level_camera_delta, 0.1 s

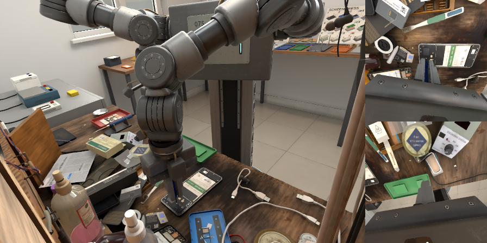R -108 333 635, 0 100 0, -68 0 73, 0. L -61 381 371, 0 100 -1, 86 0 51, 8. Base. Camera 425, -5 47 88, 99 11 0

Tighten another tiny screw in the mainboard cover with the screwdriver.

R500500500 L501499500501496499492 B500500500
